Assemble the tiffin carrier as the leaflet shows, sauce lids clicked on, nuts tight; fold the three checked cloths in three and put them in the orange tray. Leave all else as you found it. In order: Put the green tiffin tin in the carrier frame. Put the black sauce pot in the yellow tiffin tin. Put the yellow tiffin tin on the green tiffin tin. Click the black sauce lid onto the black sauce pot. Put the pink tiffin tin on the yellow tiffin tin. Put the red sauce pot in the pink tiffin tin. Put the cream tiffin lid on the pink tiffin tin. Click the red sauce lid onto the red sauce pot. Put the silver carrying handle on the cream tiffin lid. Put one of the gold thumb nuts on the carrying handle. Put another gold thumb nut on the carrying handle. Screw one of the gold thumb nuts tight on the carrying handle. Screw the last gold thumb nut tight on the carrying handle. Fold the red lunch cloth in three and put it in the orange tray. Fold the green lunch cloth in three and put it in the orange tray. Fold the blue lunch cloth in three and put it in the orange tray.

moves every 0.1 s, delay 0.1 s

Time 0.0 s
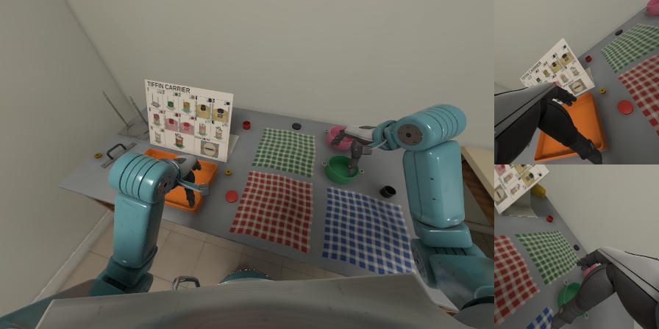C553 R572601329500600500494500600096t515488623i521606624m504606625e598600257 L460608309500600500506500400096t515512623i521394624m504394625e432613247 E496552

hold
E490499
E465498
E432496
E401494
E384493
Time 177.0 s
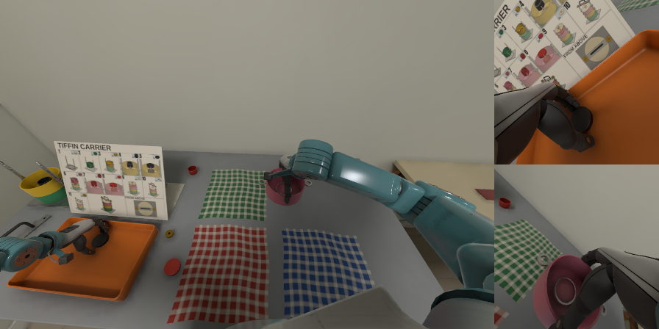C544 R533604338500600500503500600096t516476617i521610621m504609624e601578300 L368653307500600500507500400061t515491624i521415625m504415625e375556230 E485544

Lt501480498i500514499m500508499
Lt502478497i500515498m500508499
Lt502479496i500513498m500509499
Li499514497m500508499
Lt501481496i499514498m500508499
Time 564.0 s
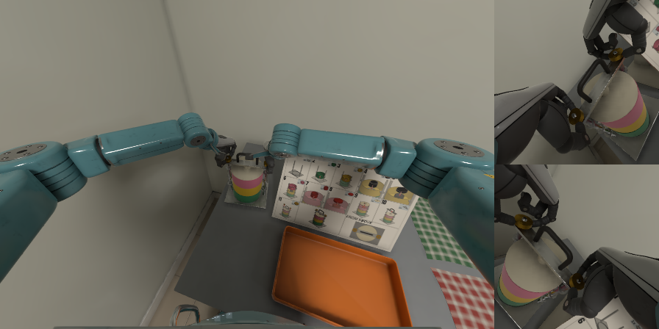C546 R520609354500600500501500600016t517525607i517568608m506545572e588555300 L482610361500600500452500412013t517473606i517434608m506455563e411555297 E500546

Rt489502500i511498500
Rt486504500i512495500
Rt490505500
Rt497505499i502494499
Rt503507499i498493498
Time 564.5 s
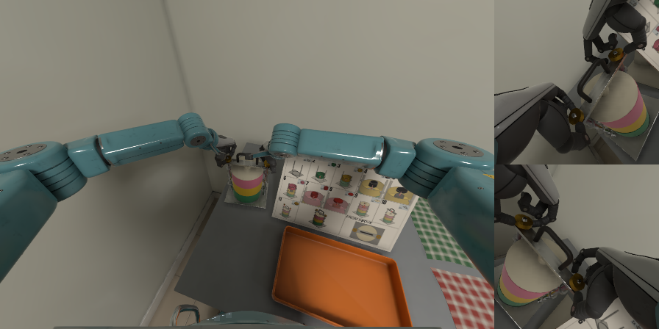C546 R520610354500600500501500600012t503527607i531565608m506545572e588555300 L482610361500600500452500412013t517473606i517434608m506455563e411555297 E500546

Rt505507499i496492498
Rt505505500i496495499
Rt505504499
Rt506503499i496498499
Rt507503498i495498498
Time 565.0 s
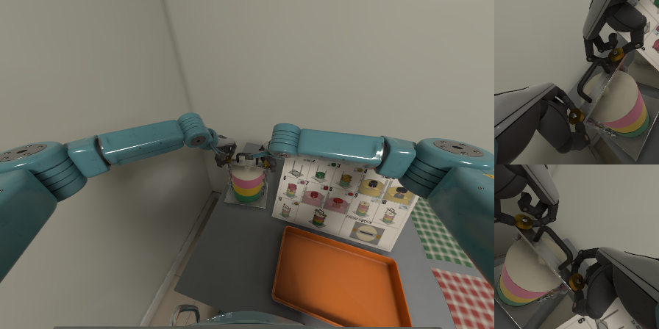C546 R520609354500600500501500600007t504531607i529561608m506545572e588555300 L482610361500600500452500412013t517473606i517434608m506455563e411555297 E500546

Rt508502498i494498498
Rt509502498i494497498
Rt509502498i494496498
Rt508502497i495495497
Rt506503497
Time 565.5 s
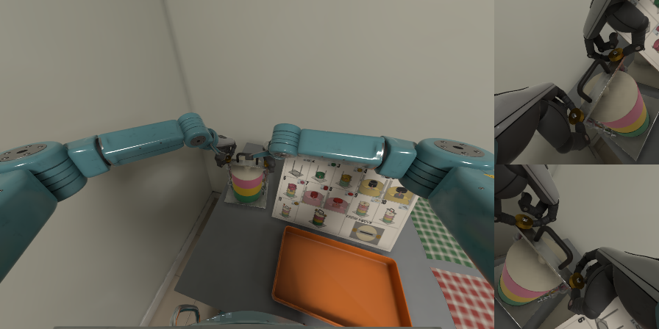C546 R520609354500600500501500600011t513529608i521566609m506545572e588555300 L482610361500600500452500412013t517473606i517434608m506455563e411555298 E500546

Rt503498498i498500499
Rt502497499i499504500
Rt501497499i500504500
Rt496498500i504503500
Rt490500500i509499500
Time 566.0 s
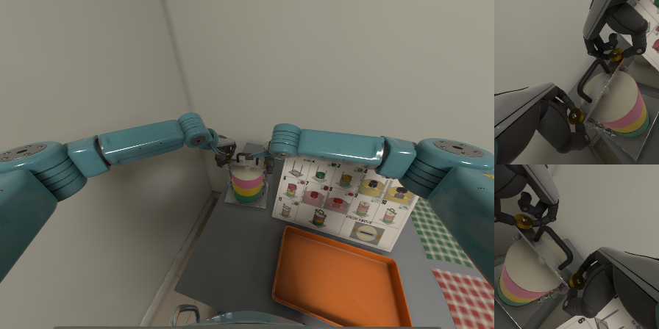C546 R520610354500600500501500600016t517525607i518569608m506545572e588555300 L482610361500600500452500412013t517473606i517434608m506455563e411555297 E500546

Rt487502500i513496500
Rt488504500i510495500
Rt494505500i504494500
Rt501507500i499493499
Rt504508499i496492498
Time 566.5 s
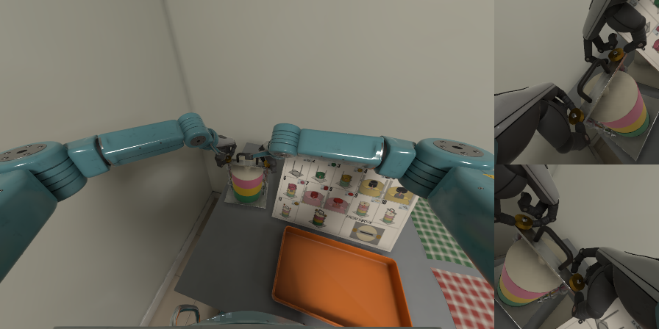C546 R520609354500600500501500600011t502528607i531565608m506545572e588555300 L482610361500600500452500412013t517473606i517434608m506455563e411555297 E500546

Rt506506499
hold
Rt506503498i496497498
Rt507503498i495498498
Rt508502498i494498498
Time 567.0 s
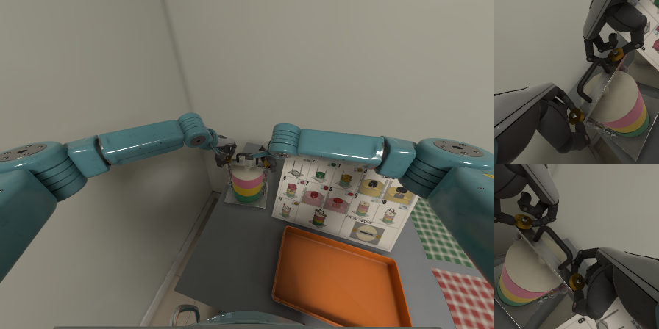C546 R520609354500600500501500600006t505531607i529561608m506545572e588555300 L482610361500600500452500412013t517473606i517434608m506455563e411555297 E500546

Rt509501498i494497498
Rt509501498i494496498
Rt508502498i494496498
Rt507503497
Rt504498499i497499499
